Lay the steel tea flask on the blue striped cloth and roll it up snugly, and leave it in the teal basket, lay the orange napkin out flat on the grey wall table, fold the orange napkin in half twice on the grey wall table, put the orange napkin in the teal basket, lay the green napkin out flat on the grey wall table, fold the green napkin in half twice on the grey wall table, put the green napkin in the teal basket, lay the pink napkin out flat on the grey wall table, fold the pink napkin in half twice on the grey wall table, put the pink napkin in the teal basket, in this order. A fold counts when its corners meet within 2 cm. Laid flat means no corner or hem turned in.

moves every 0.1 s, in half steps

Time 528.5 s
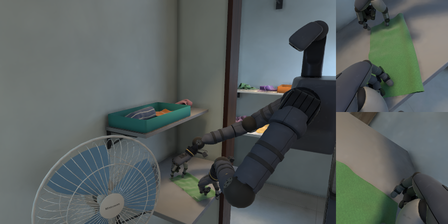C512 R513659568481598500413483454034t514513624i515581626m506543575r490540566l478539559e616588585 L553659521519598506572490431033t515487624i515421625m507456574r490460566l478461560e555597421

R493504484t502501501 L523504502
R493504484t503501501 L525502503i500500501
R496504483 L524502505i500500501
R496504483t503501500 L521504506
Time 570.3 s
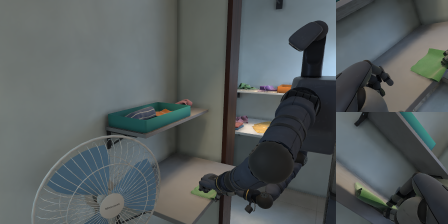C512 R563659530438557554452418531000t515539625i517554626m506544569r490540561l479540555e663620542 L545636484496592538555534424034t515487624i515420625m506456574r490460566l479461559e559556381

R500498500m500500497r500500497l500500498
R499490502m500500497l500501498
R497480503499500497500m500500497r500501497l500501498
R492468505m500500497l500501498
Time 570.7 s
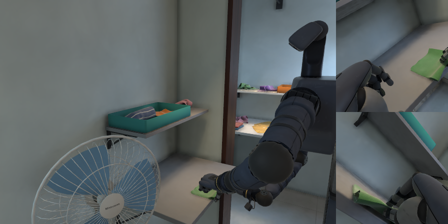C512 R562656530439558554451419532000t515539625i517554626m506544565r490541558l479541553e664620543 L545636484496592538555534424034t515487624i515420625m506456574r490460566l479461559e559556381

R488458508497500497500
R487456510498500495500m500501498r500501499l500501499
R487456512498498495500l500501499
R484458513498498495500r499501499
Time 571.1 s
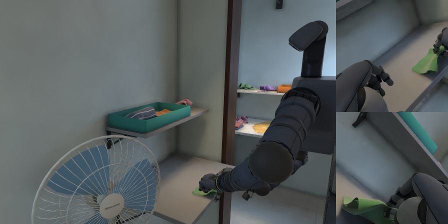C512 R560647532441561552448422533000t515539625i517554626m506545563r490542557l478542551e666620545 L545636484496592538555534424034t515487624i515420625m506456574r490460566l479461559e559556381

R482458514498498495500r499501499
R479458515496496494500
R480460518496496494500r500501499e493500519
R480460518496496494500
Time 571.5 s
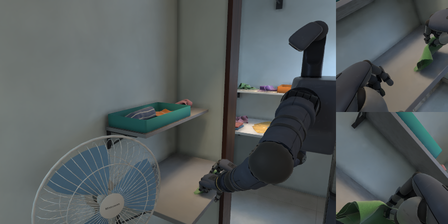C512 R555638536443566549443425534000t515539625i517554626m506545563r490543556l478542551e665620548 L545636484496592538555534424034t515487624i515420625m506456574r490460566l479461559e559556381

R481460516496496494500
R483458517498496495500
R485458516498496495500
R485458516496494494500
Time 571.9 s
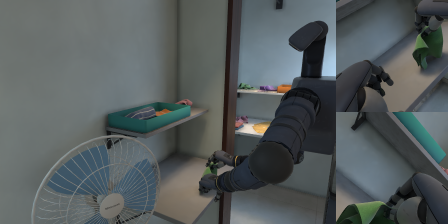C512 R551629539444570545438429534000t515539625i517554626m506545563r490543556l478542551e663620551 L545636484496592538555534424034t515487624i515420625m506456574r490460566l479461559e559556381

R488456515496494494500
R490456515496494494500
R492458514496494494500
R496466511498496495500
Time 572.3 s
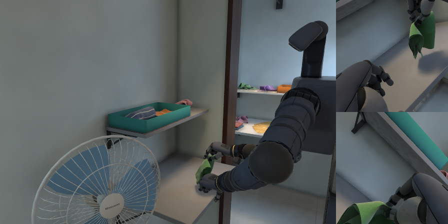C512 R549620542446574541434433533000t515539625i517554626m506545563r490543556l478542551e661620553 L545636484496592538555534424034t515487624i515420625m506456574r490460566l479461559e559556381

R496474509500496496500e489496513
Re491496512
R499496502
hold
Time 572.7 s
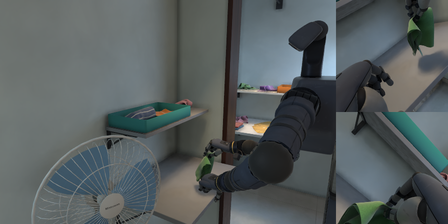C512 R549617543446574540432434532000t515539625i517554626m506545563r490543556l478542551e660619555 L545636484496592538555534424034t515487624i515420625m506456574r490460566l479461559e559556381

hold
hold
R500500500498500499500
hold
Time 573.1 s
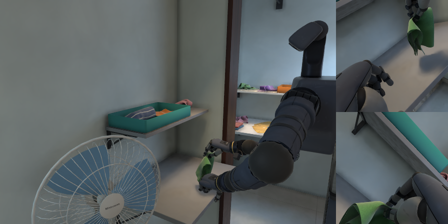C512 R549617543447575539432434532000t515539625i517554626m506545563r490543556l478542551e660619555 L545636484496592538555534424034t515487624i515420625m506456574r490460566l479461559e559556381

hold
hold
hold
hold
